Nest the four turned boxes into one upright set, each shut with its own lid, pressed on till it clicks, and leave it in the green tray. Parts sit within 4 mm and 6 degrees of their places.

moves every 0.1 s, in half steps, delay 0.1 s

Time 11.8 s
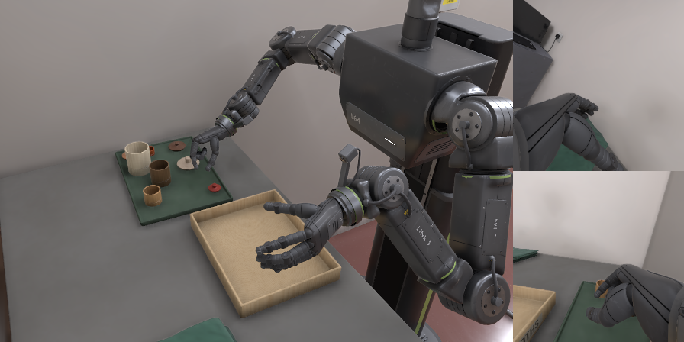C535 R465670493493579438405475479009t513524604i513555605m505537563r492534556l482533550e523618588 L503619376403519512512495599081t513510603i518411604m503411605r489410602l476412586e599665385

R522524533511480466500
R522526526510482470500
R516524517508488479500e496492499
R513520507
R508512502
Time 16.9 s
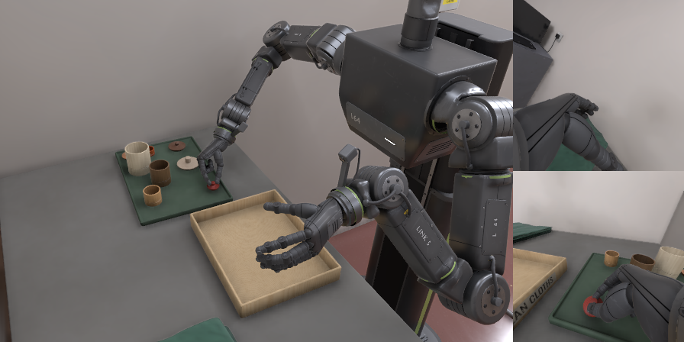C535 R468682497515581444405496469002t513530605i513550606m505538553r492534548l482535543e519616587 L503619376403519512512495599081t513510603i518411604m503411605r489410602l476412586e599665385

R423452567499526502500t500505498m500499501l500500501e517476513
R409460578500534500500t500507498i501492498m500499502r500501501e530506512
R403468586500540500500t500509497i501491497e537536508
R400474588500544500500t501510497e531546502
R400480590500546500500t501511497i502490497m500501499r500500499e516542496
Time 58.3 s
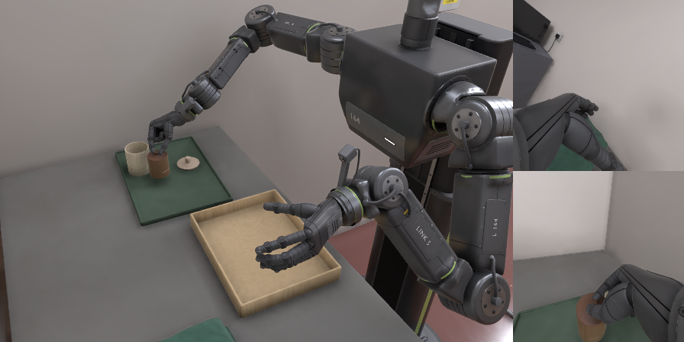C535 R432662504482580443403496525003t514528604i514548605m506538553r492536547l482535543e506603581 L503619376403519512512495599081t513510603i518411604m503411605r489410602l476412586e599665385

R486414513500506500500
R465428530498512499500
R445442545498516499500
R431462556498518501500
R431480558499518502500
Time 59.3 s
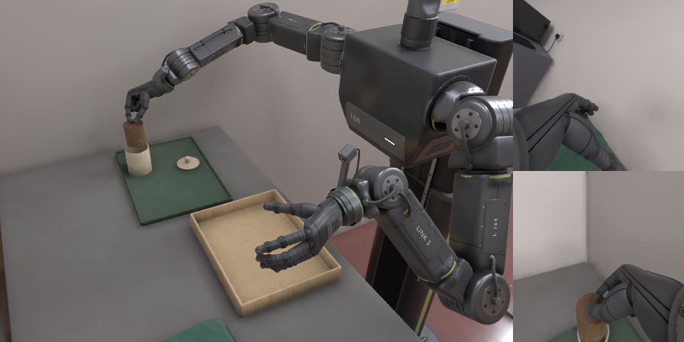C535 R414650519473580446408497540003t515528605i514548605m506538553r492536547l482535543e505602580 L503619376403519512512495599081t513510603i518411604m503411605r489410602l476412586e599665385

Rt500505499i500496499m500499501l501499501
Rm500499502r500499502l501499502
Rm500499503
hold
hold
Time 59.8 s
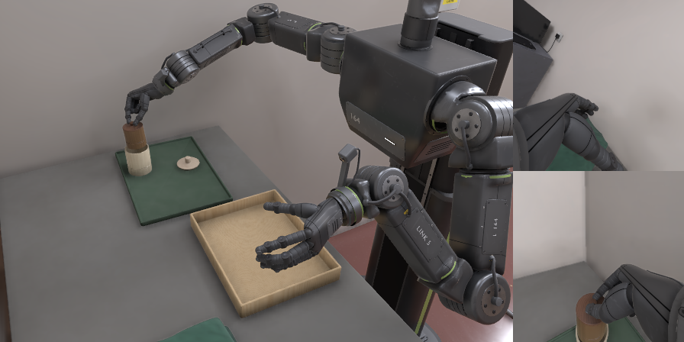C535 R414651519473580446408496540003t515528605i513549606m506537556r492535549l482534545e505602580 L503619376403519512512495599081t513510603i518411604m503411605r489410602l476412586e599665385

R502504501505502505500
R502508501506502510500
R502514501506500510500
R502518499
R504532499501500502500
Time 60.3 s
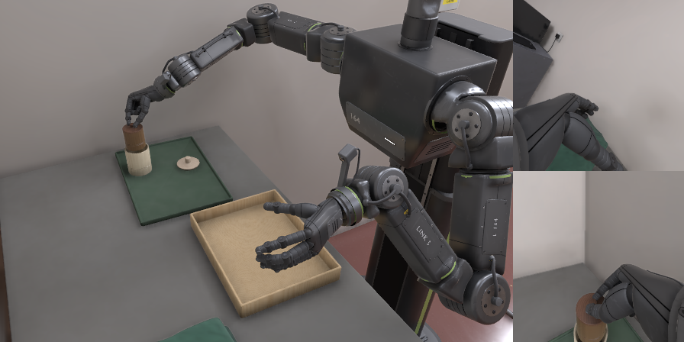C535 R414653519470580448409491540003t515528605i513549606m506537556r492535549l482534545e505602580 L503619376403519512512495599081t513510603i518411604m503411605r489410602l476412586e599665385

R504544499
R504554499
R504558501
R504560501e481508487
R504558501e481506485
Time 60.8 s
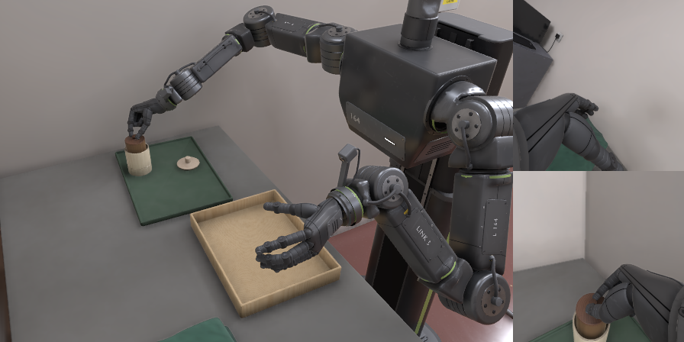C535 R414664519469580448409491540003t515528605i513549606m506537556r492535549l482534545e503604578 L503619376403519512512495599081t513510603i518411604m503411605r489410602l476412586e599665385

R502546499
R502532501
R502518499r500500501l500500501
R504508499
hold
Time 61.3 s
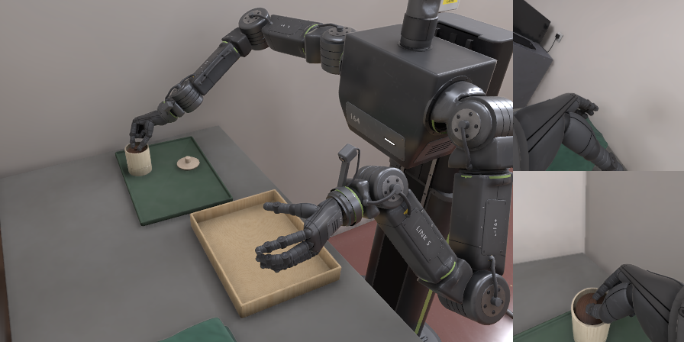C535 R414672519469580448409491540003t515528605i513549606m506537556r492535550l482534546e500605576 L503619376403519512512495599081t513510603i518411604m503411605r489410602l476412586e599665385

hold
hold
Rt500504499i500496499
Rt500501500i500499500
Rt500499500i500501500
Rt500499500
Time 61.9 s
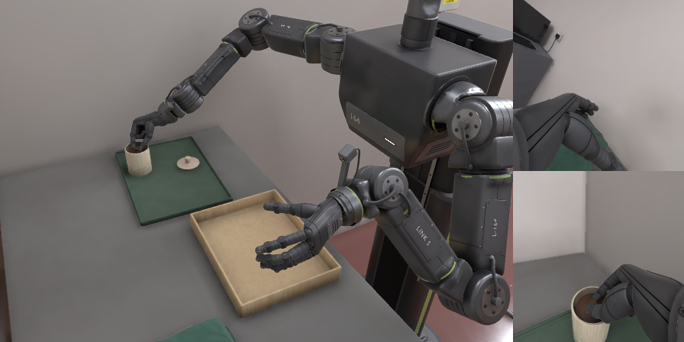C535 R415672519469580448409491540004t515527605i513550606m506537556r492535550l482534546e500605576 L503619376403519512512495599081t513510603i518411604m503411605r489410602l476412586e599665385

Rt500498500i500502500
Rt500497500i499503500
Rt500496500i499504500
Rt499499500m500500502r500500502l500500501
Ri500502499m500501503r500498503
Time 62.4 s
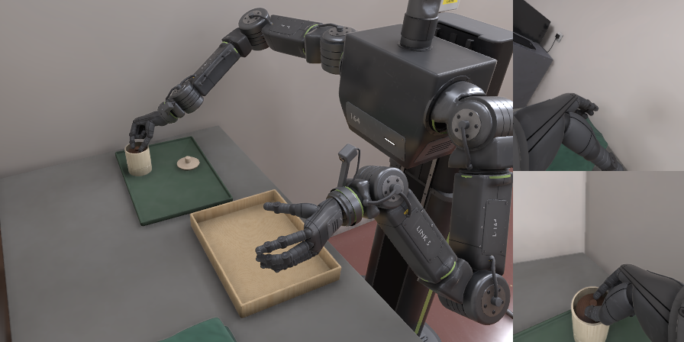C535 R415672519469580448409491540009t515523605i513554606m506537556r492535550l482534546e500605576 L503619376403519512512495599081t513510603i518411604m503411605r489410602l476412586e599665385

Rt498501499m499501503l500500501
Rm499500502r500500502l500500501
Rt499500500r500500501l500500501
R502496501m500500501r500501501l501499503
R502480501m500500501r500500501
R504462499l500500501
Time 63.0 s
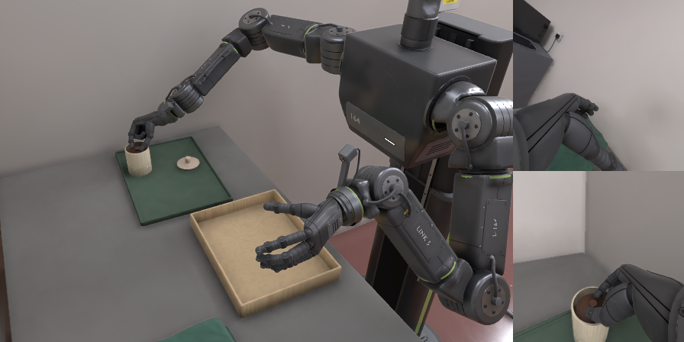C535 R414671519469580448409491540010t513524605i513555605m505537560r492534554l482533549e501605576 L503619376403519512512495599081t513510603i518411604m503411605r489410602l476412586e599665385

R518452503500496500500l500500501
R537456510501490498500m500499501
R567474522501484498500r500500501
R592492528501476496500i500499500
R611514533499470496500m500500501
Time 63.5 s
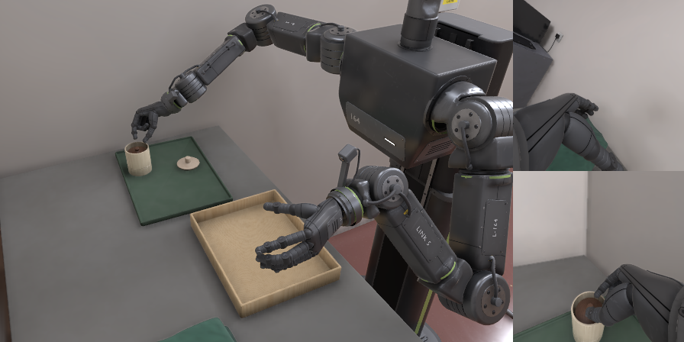C535 R421664521473580447407492535009t513524605i513555605m505537562r492534555l482533550e510603583 L503619376403519512512495599081t513510603i518411604m503411605r489410602l476412586e599665385

R617528533499466496500
R612542529499466496500
R601548524499470496500
R578550516499478496500
R558550509499484496500
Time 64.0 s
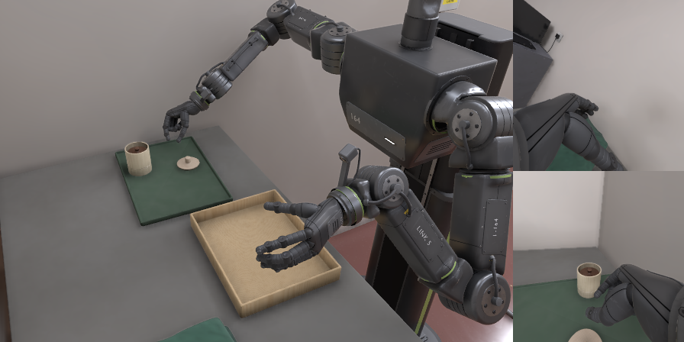C535 R443671527487581443401494514009t513524605i513554605m505537562r492534556l482533550e524601590 L503619376403519512512495599081t513510603i518411604m503411605r489410602l476412586e599665385

R535540501
R519530497
R507516496
hold
hold
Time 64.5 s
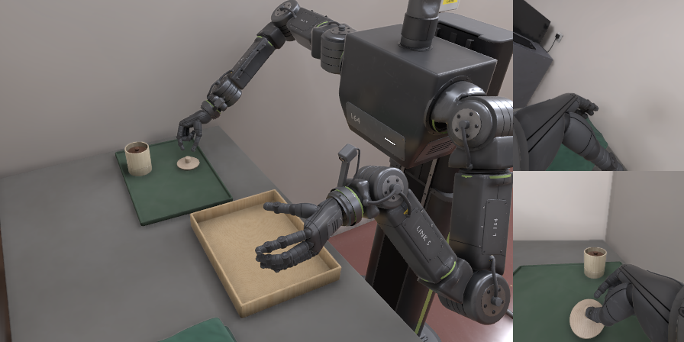C535 R449678528491581442401496509009t513524605i513554605m505537562r492534556l482533550e525603591 L503619376403519512512495599081t513510603i518411604m503411605r489410602l476412586e599665385

hold
hold
R502502499t500495500i500505500
R502504499
R503508497
R503512495500498500500
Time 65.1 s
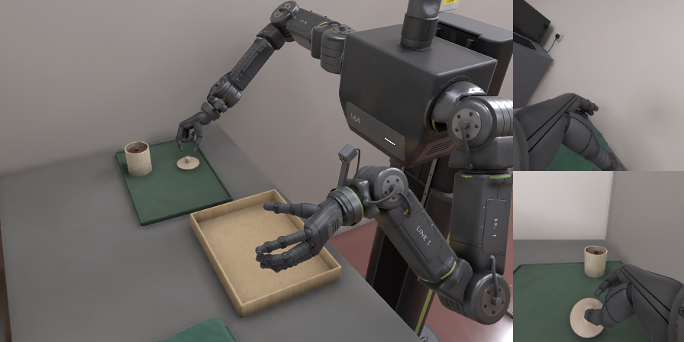C535 R449679527491581442401496509016t513519605i513559605m505537563r492534556l482533550e524604591 L503619376403519512512495599081t513510603i518411604m503411605r489410602l476412586e599665385

R502516492
R502520492
R502522492
R502522494
R502518494
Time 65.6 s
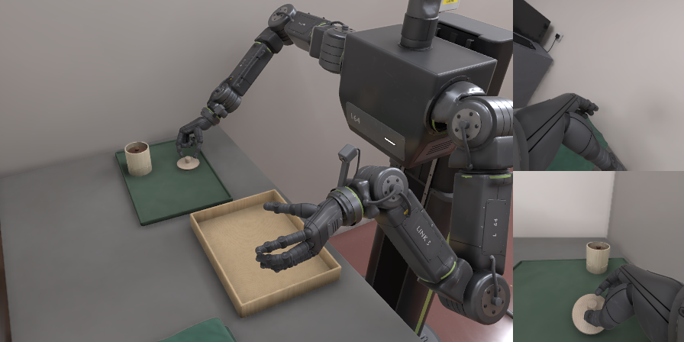C535 R449683526492581442400496508016t513519605i513559605m505537563r492534556l482533550e522607590 L503619376403519512512495599081t513510603i518411604m503411605r489410602l476412586e599665385

R503512495
R503508497
Re489498495
hold
hold
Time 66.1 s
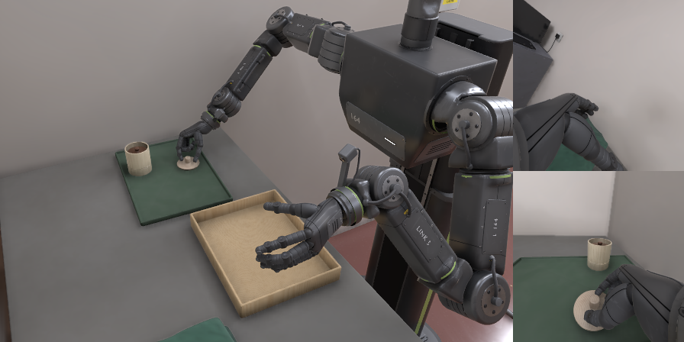C535 R449685525492581442400496508016t513519605i513559605m505537563r492534556l482533550e521607589 L503619376403519512512495599081t513510603i518411604m503411605r489410602l476412586e599665385

hold
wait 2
Rt500508500i500496500
hold
Ri500496500
Rt500506499i500496500
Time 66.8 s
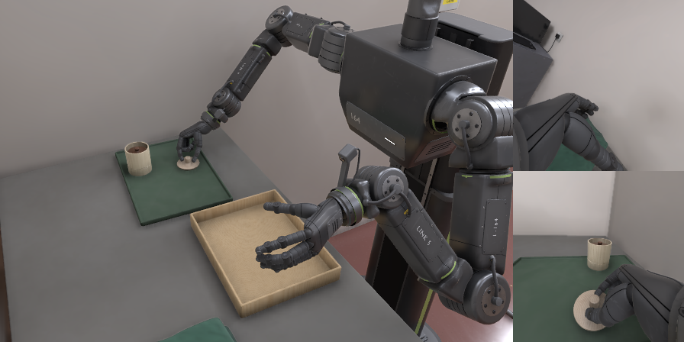C535 R449685525492581442400496508008t513525605i513556605m505537562r492534556l482533550e521607589 L503619376403519512512495599081t513510603i518411604m503411605r489410602l476412586e599665385

Rt500505499i500496500
Rt500502500i500499500
Rt500505498i500494498m500500499r500500499l500500499
Rt501511496i502489496m500500497r500500497l500500498
Rt501515495i502485495
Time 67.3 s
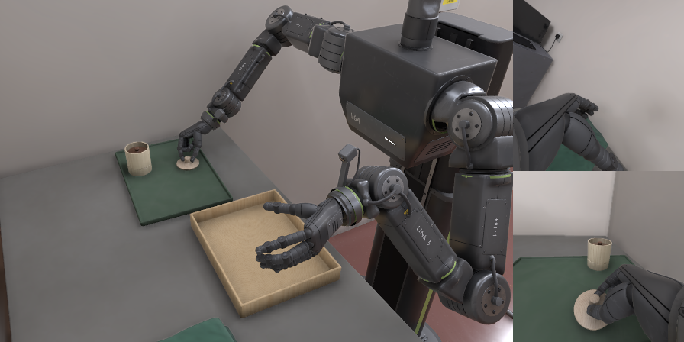C535 R449685525492581442400496508004t513528604i513553605m505537562r492534555l482533550e521607589 L503619376403519512512495599081t513510603i518411604m503411605r489410602l476412586e599665385

Ri502487495m500500497r500500497l501500498
Rm500500497l501500498
Rr500500498
Ri502487496m500500497r500500498l500500498
hold
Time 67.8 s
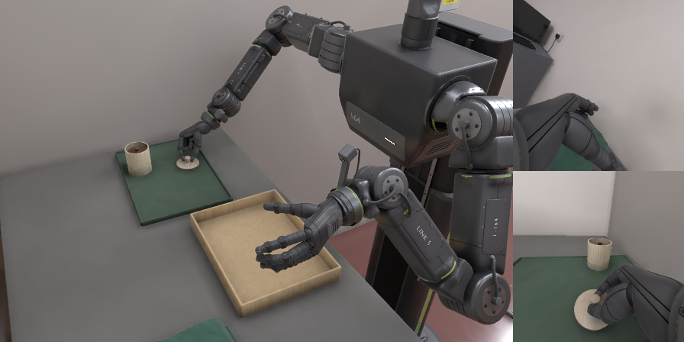C535 R449685525492581442400496508003t513529604i513553605m505537557r492534551l483533546e521607589 L503619376403519512512495599081t513510603i518411604m503411605r489410602l476412586e599665385

Rm500500498r500500498l500500498
Rt502513495m500500498r500501498
R502494499
R502478499m500501498l500501499
R500458500500502500500
R490428497500506500500r499501499l500501499
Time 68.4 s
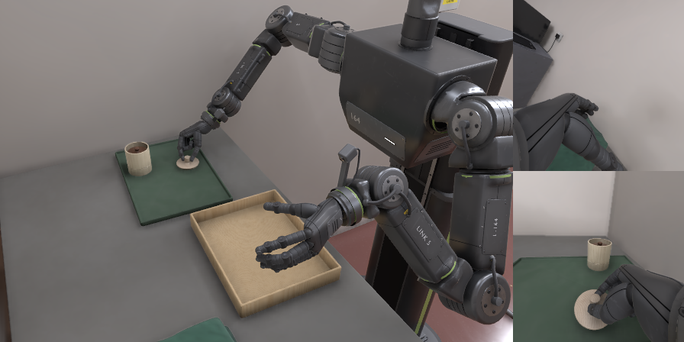C535 R449684525492581442400496508003t513529604i513553605m505538553r492534548l482534544e521606589 L503619376403519512512495599081t513510603i518411604m503411605r489410602l476412586e599665385

R475406493500512500500
R452396487500516500500
R428400481499518502500
R407416478499520502500
R393436474498520501500
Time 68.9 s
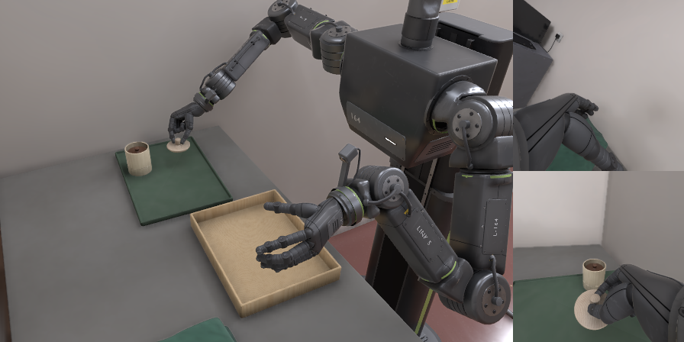C535 R440666524486581443402496518004t513529604i513553605m505538553r491535548l482535543e519600589 L503619376403519512512495599081t513510603i518411604m503411605r489410602l476412586e599665385

R391458473498518499500
R397478475498516499500
R416498482499512502500
R436514485499510502500
R463522492
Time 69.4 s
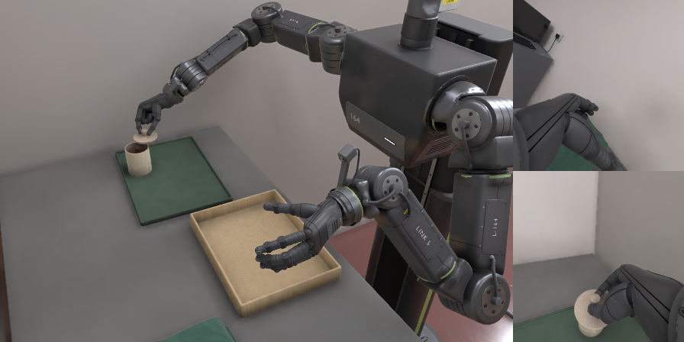C535 R419660519481581444404497528003t513529604i513553605m505538553r491535548l482535543e506603581 L503619376403519512512495599081t513510603i518411604m503411605r489410602l476412586e599665385

R483522495
hold
R500506500
hold
hold
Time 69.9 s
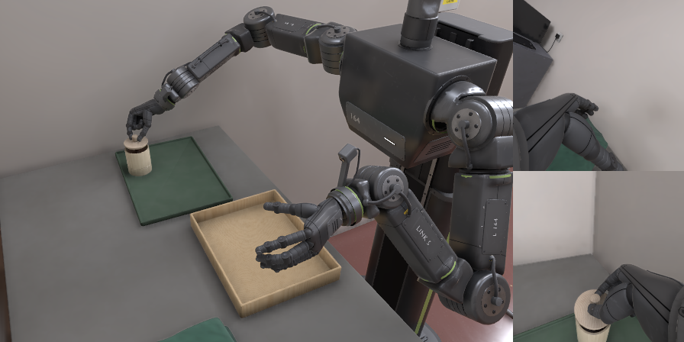C535 R415664518479580444405496530003t513529604i513553605m505538553r491535548l482535543e503605579 L503619376403519512512495599081t513510603i518411604m503411605r489410602l476412586e599665385

hold
R502502499502502501500
R501508498
R501510498
R500510500
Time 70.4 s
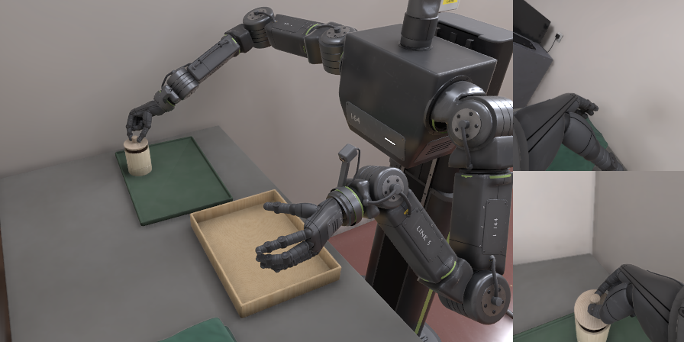C535 R415665518478581445405496531003t513529604i513553605m505538553r491535548l482535543e503605578 L503619376403519512512495599081t513510603i518411604m503411605r489410602l476412586e599665385

R502510501
R502510501
R502510499
R502512499
R502514499
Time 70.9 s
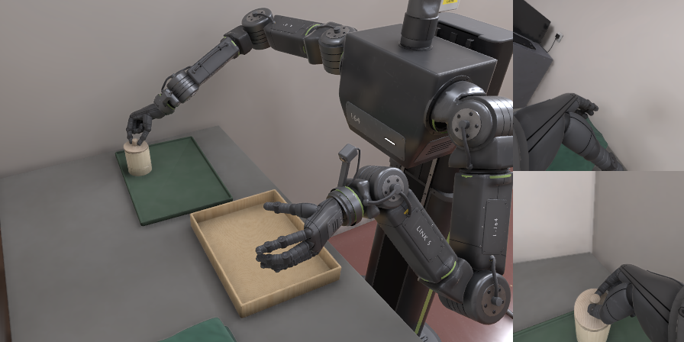C535 R415667518478581445405496531004t513529604i513553605m505538553r491535548l482535543e502606578 L503619376403519512512495599081t513510603i518411604m503411605r489410602l476412586e599665385

R502518501
R502522501
R500522500
hold
Rt498512496r500501499
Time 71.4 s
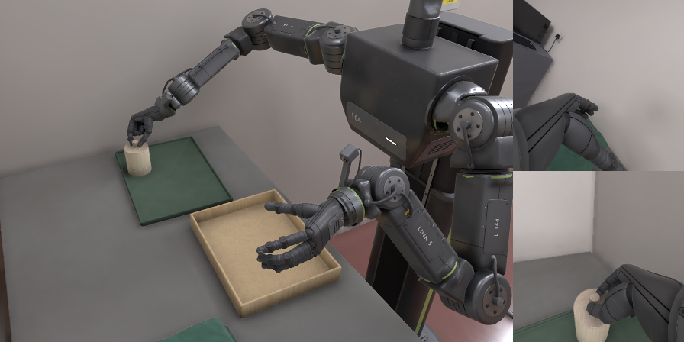C535 R415669518478580445405495531003t515530604i513553605m505538553r491535548l482535543e502606577 L504619376403518512512495599081t513510603i518411604m503411605r489410602l476412586e599665385

R500506500t499513496
R500494500
R501486498
R501480498
R502478499
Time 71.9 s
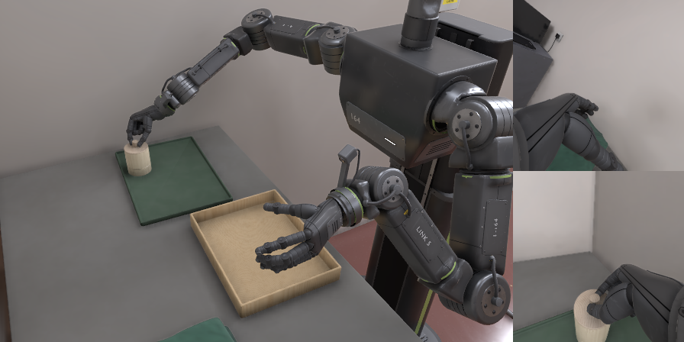C535 R414667518479581445405496531004t513529604i513553605m505538553r491536547l482535543e502606578 L503619376403519512512495599081t513510603i518411604m503411605r489410602l476412586e599665385

R504480501
R504486499
R502490499t502514495
R502494499
hold
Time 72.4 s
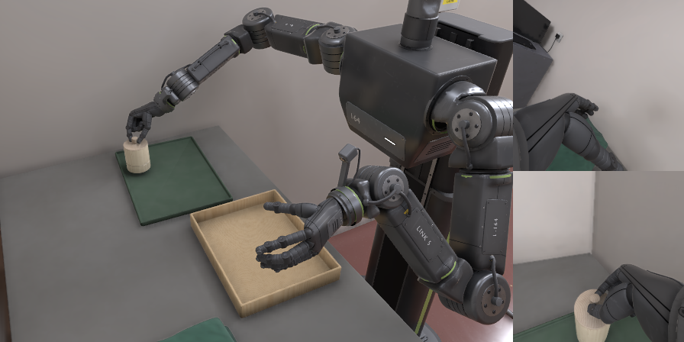C535 R415665518478581445405496531004t513529604i513553605m505538553r491536547l482535543e503605578 L503619376403519512512495599081t513510603i518411604m503411605r489410602l476412586e599665385

hold
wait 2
R502504499
R502508499t503514495
R502512499
R502510501
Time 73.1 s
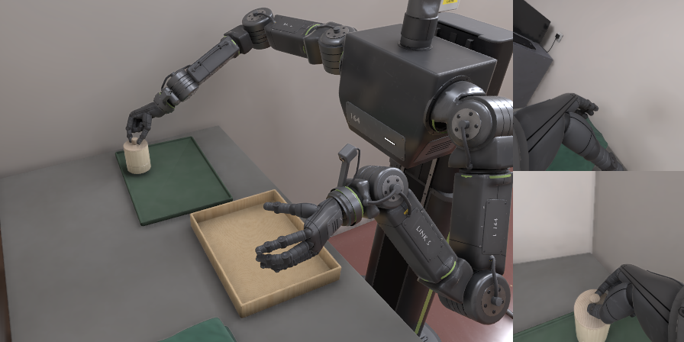C535 R415667518478581445405496531004t514529604i513553605m505538553r491536547l482535543e502606578 L503619376403519512512495599081t513510603i518411604m503411605r489410602l476412586e599665385

R504508501
R504504501
hold
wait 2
R502498499t501507498i501493498
Rt499500500i500499500
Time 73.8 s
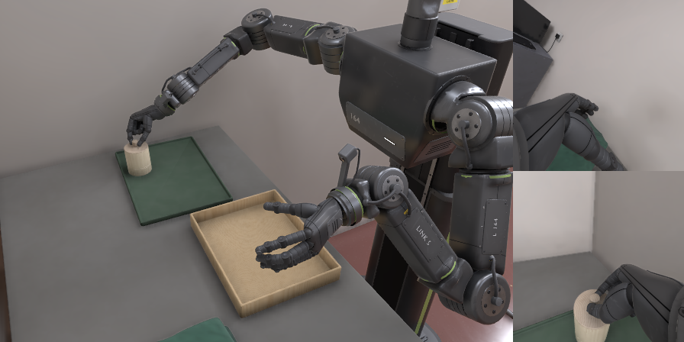C535 R415668518478581445405496531004t514529604i513553605m505538553r491536547l482535543e502606578 L503619376403519512512495599081t513510603i518411604m503411605r489410602l476412586e599665385

Rt500499500i500501500
Rt500499500i500502500
Rt500498500i500502500
Rt500498500i500503500
Rt500496500
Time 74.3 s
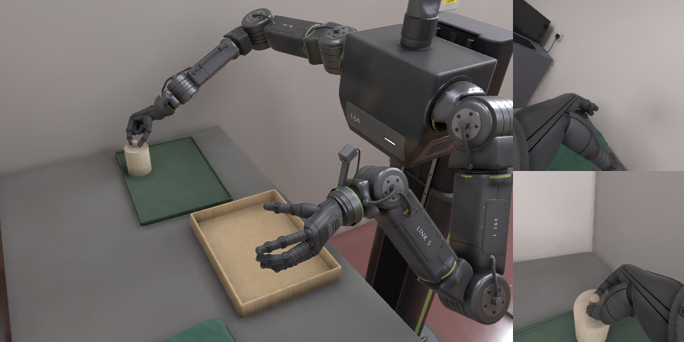C535 R415668518478581445405496531008t514526605i513556605m505538553r491536547l482535543e502606578 L503619376403519512512495599081t513510603i518411604m503411605r489410602l476412586e599665385

Ri500501500
Rt500496500m500499504r500500501l500499503
Rt499497500i500501500m500498506r500498505
Rm500499506r500499504
Rm500500504r500498504l501498503
Rm500501503r500498503
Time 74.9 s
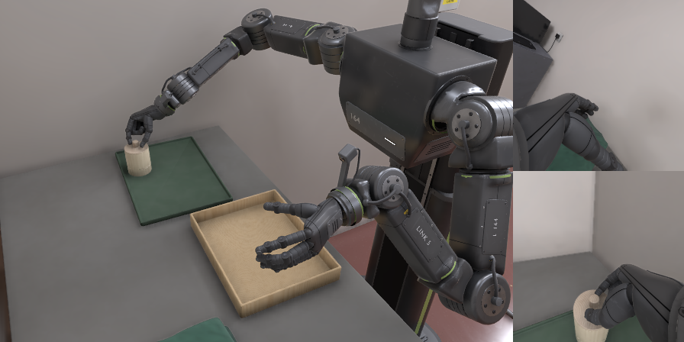C535 R415668518478581445405496531014t513521605i513559605m505536559r492534551l482534546e502606578 L503619376403519512512495599081t513510603i518411604m503411605r489410602l476412586e599665385

Rm500500502r500499503l501499502
Rm500500502l500500501
hold
Rr500501501l500501501
hold
R502496501t500497500i500502500
R502482501t500491500i500508500r500500501
R504462501t500486500i500513500
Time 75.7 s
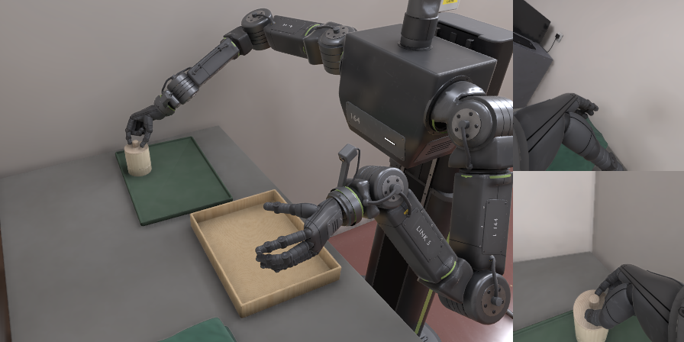C535 R415668518478581445405496531017t513519605i513560605m506536562r492534555l482533550e502606578 L503619376403519512512495599081t513510603i518411604m503411605r489410602l476412586e599665385

R506438508t500483500i500516500
R512416518t500484500i500515500
R514400526
R517394531
R517400531
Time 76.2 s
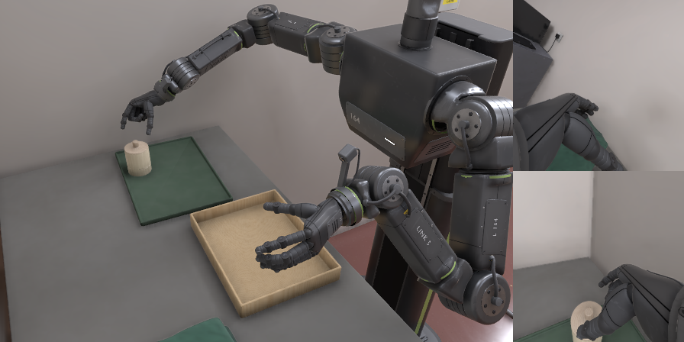C535 R416651522478581445405496532049t513497605i513581605m506536562r492534556l482533550e508602582 L503619376403519512512495599081t513510603i518411604m503411605r489410602l476412586e599665385

R515408529
R512424524
R509438519
R509456513
R506470508
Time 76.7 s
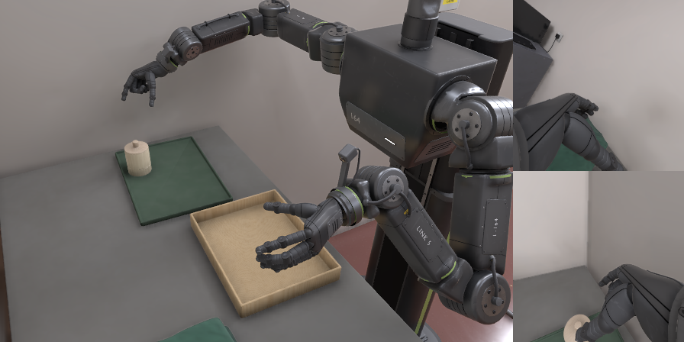C535 R418637527478581445405496531050t513497605i513581605m506536562r492534556l482533550e513599586 L503619376403519512512495599081t513510603i518411604m503411605r489410602l476412586e599665385

R505482505
hold
hold
R502498499
hold
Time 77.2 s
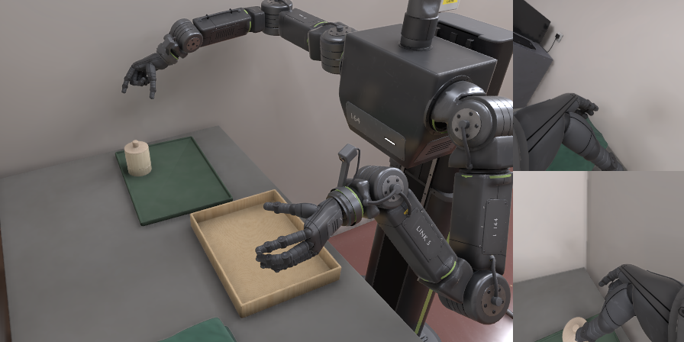C535 R418634528478581445405496531050t513497605i513581605m506536562r492534556l482533550e514599586 L503619376403519512512495599081t513510603i518411604m503411605r489410602l476412586e599665385

hold
hold
hold
hold
hold
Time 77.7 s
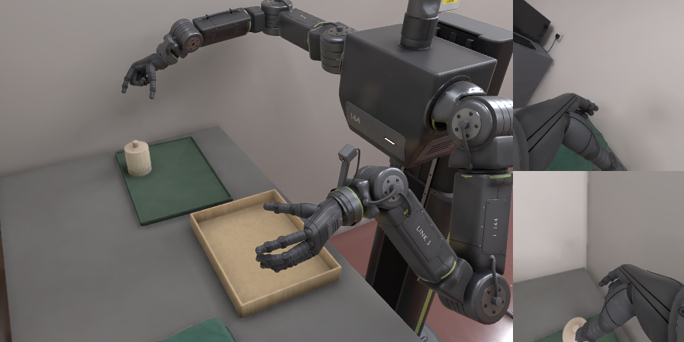C535 R418634528478581445405496531050t513497605i513581605m506536562r492534556l482533550e514599586 L503619376403519512512495599081t513510603i518411604m503411605r489410602l476412586e599665385

hold
hold
hold
hold
hold
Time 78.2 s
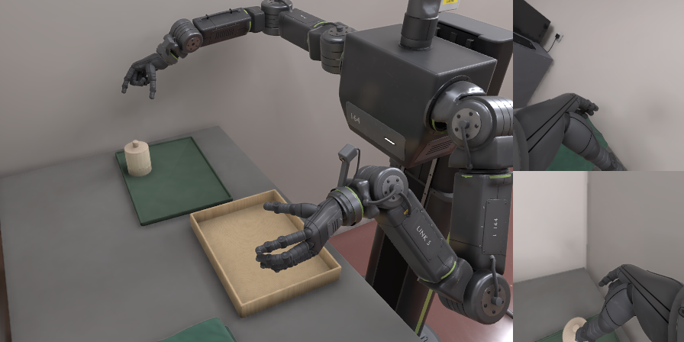C535 R418634528478581445405496531050t513497605i513581605m506536562r492534556l482533550e514599586 L503619376403519512512495599081t513510603i518411604m503411605r489410602l476412586e599665385

done
